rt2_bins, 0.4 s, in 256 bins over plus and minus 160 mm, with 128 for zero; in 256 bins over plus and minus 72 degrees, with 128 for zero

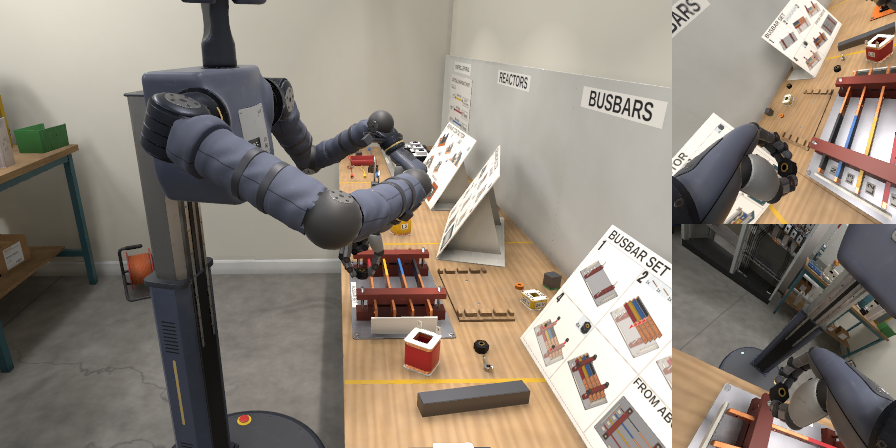R 364 -29 982, -2 -2 -100, -99 -13 2, 22, tips 16 26 124, 24 63 126, 6 63 125, -10 43 56, -22 42 51. L 429 302 1047, -1 1 -100, -93 36 1, 21, tips 16 -28 125, 23 -65 125, 7 -64 126, -10 -43 56, -22 -42 51. Base. Camera 559 -986 1464, -24 90 -36, 97 25 -1

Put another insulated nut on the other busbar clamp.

0 127 134 111 128 128 132 236 128 128 128 128 128 128 128 128 128 128 128 128 128 128 128 165 85 78 128 127 177 238 128 128 128 128 128 128 128 128 128 128 128 128 128 128 128 128 128 128
